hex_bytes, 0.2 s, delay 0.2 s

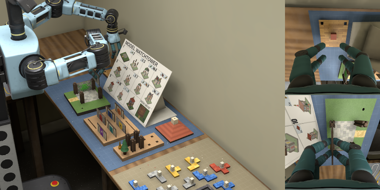R -241 1170 2009, -1 100 0, -89 -1 -46, 0, tips 19 -7 129, 19 6 130, -19 6 130, -19 -7 130. L -161 1162 2226, 0 100 0, 52 0 -85, 34, tips 19 25 131, 19 -25 131, -19 -25 131, -19 25 131. Base. Camera 1305, 0 54 84, 100 0 0

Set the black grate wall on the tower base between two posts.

7FE802860800800800FFF800800800800800800800800800800800800800800800800800800B1E800800800800800800800800800800800800800800800
